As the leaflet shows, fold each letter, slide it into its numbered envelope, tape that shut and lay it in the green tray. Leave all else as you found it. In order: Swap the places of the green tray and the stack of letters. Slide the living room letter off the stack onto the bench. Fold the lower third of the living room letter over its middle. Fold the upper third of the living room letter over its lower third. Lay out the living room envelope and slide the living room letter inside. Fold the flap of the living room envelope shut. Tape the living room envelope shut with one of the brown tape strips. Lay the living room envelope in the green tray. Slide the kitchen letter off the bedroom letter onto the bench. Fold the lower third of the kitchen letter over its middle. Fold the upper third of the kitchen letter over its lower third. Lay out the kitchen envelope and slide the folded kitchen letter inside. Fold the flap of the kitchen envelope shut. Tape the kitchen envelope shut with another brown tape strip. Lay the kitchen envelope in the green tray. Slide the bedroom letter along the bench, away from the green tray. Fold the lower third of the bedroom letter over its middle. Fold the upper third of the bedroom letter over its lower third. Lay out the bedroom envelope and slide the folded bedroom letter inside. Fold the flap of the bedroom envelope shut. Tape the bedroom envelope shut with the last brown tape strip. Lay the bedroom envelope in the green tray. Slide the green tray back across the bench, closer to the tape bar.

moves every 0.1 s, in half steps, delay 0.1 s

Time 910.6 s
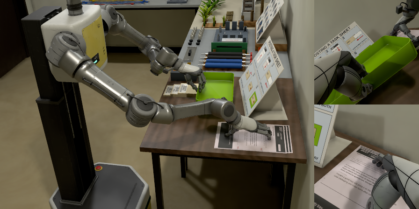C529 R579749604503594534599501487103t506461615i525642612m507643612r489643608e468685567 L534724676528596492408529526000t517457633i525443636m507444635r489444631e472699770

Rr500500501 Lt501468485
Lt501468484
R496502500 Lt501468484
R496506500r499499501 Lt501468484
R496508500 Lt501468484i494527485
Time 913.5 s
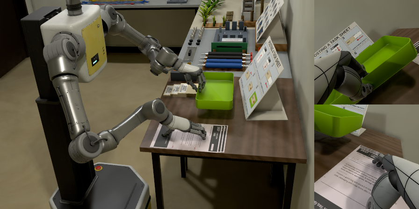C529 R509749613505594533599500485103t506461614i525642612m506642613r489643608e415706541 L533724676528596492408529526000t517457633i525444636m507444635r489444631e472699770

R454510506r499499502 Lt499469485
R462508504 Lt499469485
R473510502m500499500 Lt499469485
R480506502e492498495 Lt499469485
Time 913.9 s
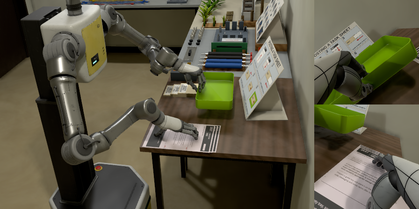C529 R501749614505594533599500484103t506461614i525642612m506643612r489644608e408708541 L533724676528596492408529526000t517457633i525444635m507444635r489444631e472699770

R487484501e502490489 Lt499469485
R493460496r498497502 Lt499469485
R495440478500500496500r499499500 Lt499469485
R491436451495500492500m500501500r501501499 Lt499469485
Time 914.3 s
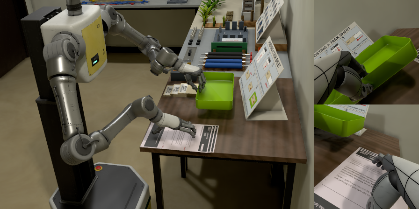C529 R499744614505594534599500484103t506461615i525642612m506642612r488641610e408707539 L534724675528596492408529526000t517457633i525444635m507444635r489444631e472699770

R487440428493500489500 Lt499469485
R484448409492500486500 Lt499469485m499506497
R484452402491500485500r500501499e443430437 Lt499469485
R483454399491500485500 Lt499469485
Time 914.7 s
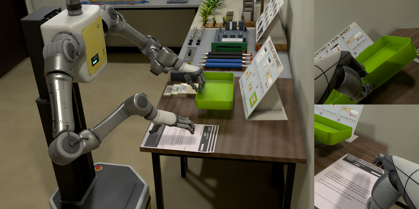C529 R497733597514595529598491484103t506461615i525642612m506643612r489643609e401697529 L533724675528596492408529526000t517457633i525444635m506444635r489444631e472699770

R485454400491500485500 Lt499469485
R485454400491500485500 Lt499469485
R484454402491500485500 Lt498470485
R485456405491500485500 Lt498470485
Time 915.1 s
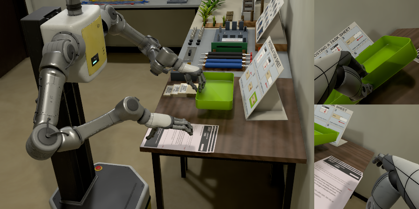C529 R494723576524594522597479486103t506461615i525642612m506643612r488643608e387681518 L533724675528596492408529526000t517457633i525444635m506444635r488444631e472699770

R486462418491500487500 Lt498470485
R489470436495500490500e460444484 Lt498469485
R495482463497502493500e479470492 Lt498469485
Re494494498 Lt498469485
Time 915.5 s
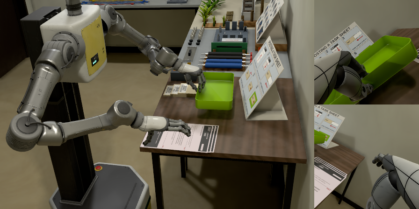C529 R492716560532593518595470487103t506461615i525642612m506643612r488643608e376667513 L533724675528596492408529526000t517457633i525444635m506444635r488444631e472699770

Lt498469485
Lt498470485
Lt498470485
Lt498470485
Lt498470485
R498498503 Lt498469485
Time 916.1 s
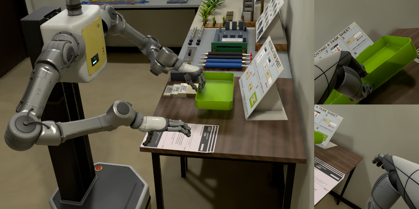C529 R492715560532593518594470486103t506461615i525642612m506643612r488643608e374666513 L533724675528596492408529526000t517457633i525444635m506444635r488444631e472699770

Lt498469485
Lt498469485
Lt498469485
Lt498469485
L496498488t498469485
L492498464t498469485e518514464
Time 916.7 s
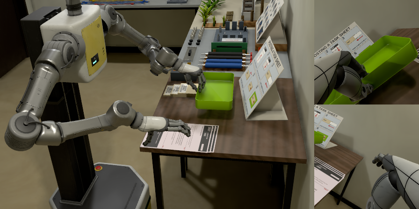C529 R492715560532593517594470486103t506461615i525642612m506643612r488643608e374666513 L533724675528596492408529526000t517457633i525444635m506444635r488444631e472699770

L486498439t498469485e528522442
L484498421t497469485e529528424
L484496414t497469485e526528415
L482496413500502500500t497469485e524526413
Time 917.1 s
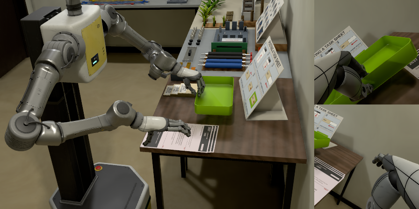C529 R492715560532593517594470486103t506461615i525642612m506643612r488643608e375666513 L531724662528596492408529526000t517457633i525444635m506444635r488444631e477704759

L482496413t497469485e521522414
L482498413498502499500t497469485e520518413
L484498414498502499500t497469485
L483498415t497469485m500505497
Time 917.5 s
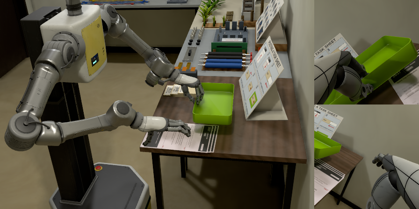C529 R492715560532593517594470486103t506461615i525642612m506643612r488643608e374666513 L528724643528596492408529527000t517457633i525444635m506444635r488444631e481708741

L483498415t497469485
L483496415498502499500t497469485e511500415
L483498415t497469486e512496418
L484498414t497469486m500505498e508494417
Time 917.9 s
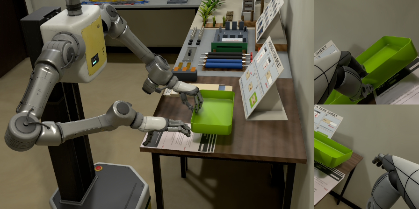C529 R492715560532593517594470486103t506461615i525642612m506643612r488643608e375666513 L524724625528596492408529527000t517457633i525444635m506444635r488444631e483710722

L492500416500502500500t497469486
L501502420t497469485
L518506431498502499500t497469485
L538508441t497469485
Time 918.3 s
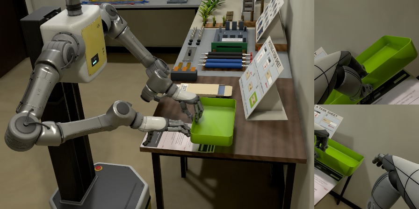C529 R492715560532593517594470486103t506461615i525642612m506643612r488643608e375666513 L523725607527596492408529528000t517457634i525444635m506444635r488444631e484709705

L553512458t497469485e518476464
L560514472t497469485e522474476
L565516484t497469485
L567514491t497469485
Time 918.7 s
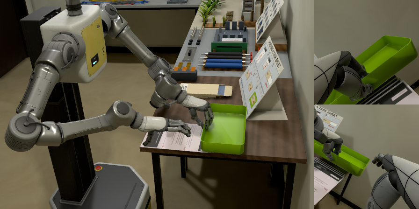C529 R492716560532593517594470486103t506461615i525642612m506643612r488643608e375667513 L533728598527596492409529529000t517457634i525444635m506444635r488444631e487704697

L570514495t497469485
L569514496t497469485
L567514495t497469485e519476486
L562514496t497469485e517476485
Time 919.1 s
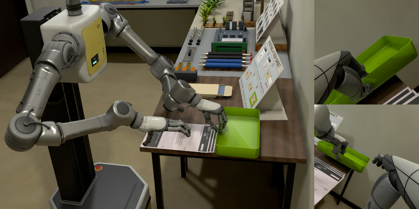C529 R492715560532593517594470486103t506461615i525642612m506643612r488643608e375667513 L547732596527596492409529529000t517457634i525444635m506444635r488444631e490700694

L548508500t497469485
L524502503t497469485
Lt497469485
Lt497469485
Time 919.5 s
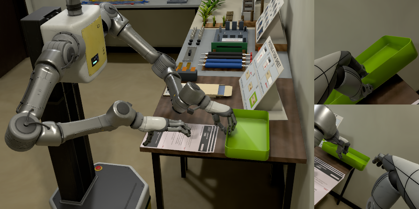C529 R492716560532593517594470486103t506461615i525642612m506643612r488643608e374666513 L557734595527596492409529529000t517457634i525444635m506444635r488444631e492697691

Lt497469485
L500504504t497469485
L498518506499498497500t497469485
L497526508t497469485
